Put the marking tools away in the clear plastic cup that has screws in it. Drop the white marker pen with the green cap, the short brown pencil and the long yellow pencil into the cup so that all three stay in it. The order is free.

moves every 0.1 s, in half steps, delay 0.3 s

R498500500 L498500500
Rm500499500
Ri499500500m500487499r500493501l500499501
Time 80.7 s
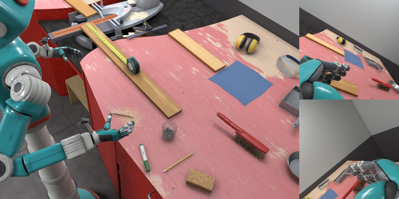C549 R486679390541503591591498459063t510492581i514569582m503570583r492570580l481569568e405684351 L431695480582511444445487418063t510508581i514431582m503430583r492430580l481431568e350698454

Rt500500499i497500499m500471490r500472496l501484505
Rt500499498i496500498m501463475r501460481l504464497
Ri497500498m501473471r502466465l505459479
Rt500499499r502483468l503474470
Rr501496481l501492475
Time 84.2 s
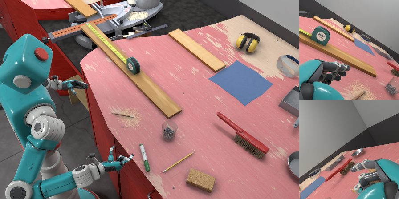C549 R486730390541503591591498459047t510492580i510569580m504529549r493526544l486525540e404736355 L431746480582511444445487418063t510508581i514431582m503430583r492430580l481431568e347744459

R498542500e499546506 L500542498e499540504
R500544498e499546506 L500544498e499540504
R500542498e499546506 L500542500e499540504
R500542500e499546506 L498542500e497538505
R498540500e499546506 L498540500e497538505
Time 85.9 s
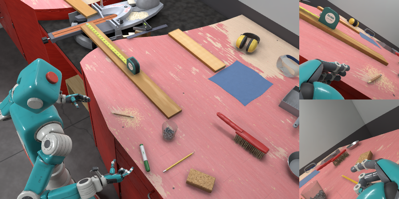C549 R486752390541503591591498459047t510492580i510569580m504529549r493526544l486525540e404761358 L431768480582511444445487418063t510508581i514431582m503430583r492430580l481431568e345765461

R500502522475480486500t500511498i500491499
R500502524473478484500t500507499i501495499m500500499r500500499l500500499
R500502524473478484500t500501500i500496500m499500500r500500499
R498502525473478484500t500501500i500498500m499500500r500501500
R499502527473478484500m500500501r500500501
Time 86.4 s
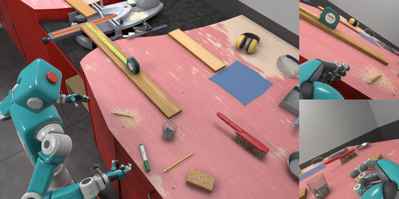C549 R486753395529516594595482474021t510509572i510552573m504529549r493526544l486525540e409763357 L431768480582511444445487418063t510508581i514431582m503430583r492430580l481431568e345765462

R499504529473478482500t501502500m501500500
R500504535472478481500t501504499i501495499
R499504541474480480500t501511497i502489496m500500498r500500498l500501499
R498506549476480480500t500501500i500501500m499500500r500500499l500500501
R495508554476480480500m500500501l500500501
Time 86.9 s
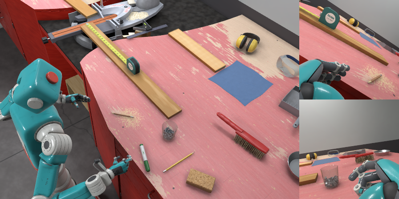C549 R486754402514537592593464501017t510511572i511549573m504529549r493526544l486525539e417763354 L431768480582511444445487418063t510508581i514431582m503430583r492430580l481431568e345765462

R496506556474480478500m500500501r500500501
R496506556474480478500
R498508555476480478500
R498508555476480478500
R496506556476480478500
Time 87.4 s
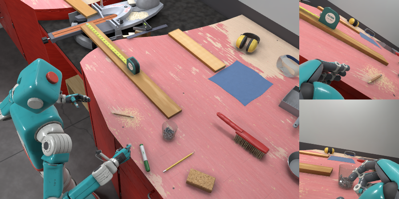C549 R485757414507554584584451525015t510514572i511548572m504529549r493526543l486526539e426762352 L431768480582511444445487418063t510508581i514431582m503430583r492430580l481431568e345765462

R496506556476482478500
R496508556474482478500
R496508558474480480500
R495508562473480484500
R495508566469480487500
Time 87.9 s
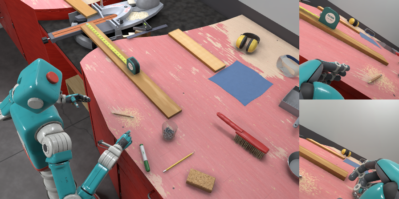C549 R485760430506572569564444553016t510513572i511549572m504529549r493526544l486526540e444763357 L431768480582511444445487418063t510508581i514431582m503430583r492430580l481431568e345765461

R496508568468480489500
R496510568470482489500
R494510568470482489500
R494508568470480489500
R494508570470480489500
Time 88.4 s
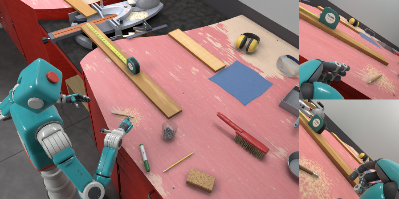C549 R484763447505588548545455577016t510513572i511549572m504529549r493526544l486526540e461762372 L432768480582511444445487418063t510508581i514431582m503430583r492430580l481431568e345765461

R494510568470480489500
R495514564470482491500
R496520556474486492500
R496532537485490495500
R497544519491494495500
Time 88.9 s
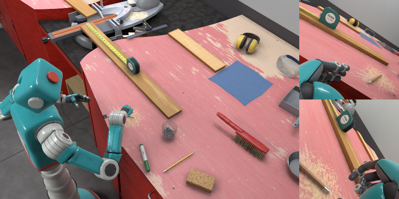C549 R484766463508596525528474592016t510513572i511549572m504529549r493526544l486526540e469760391 L431768480582511444445487418063t510508581i514431582m503430583r492430580l481431568e345765461

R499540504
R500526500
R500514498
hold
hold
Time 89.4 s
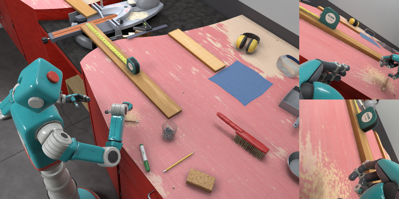C549 R483775472511599511519486597016t510513572i511549572m504529549r493526544l486526540e468759401 L431768480582511444445487418063t510508581i514431582m503430583r492430580l481431568e345765461

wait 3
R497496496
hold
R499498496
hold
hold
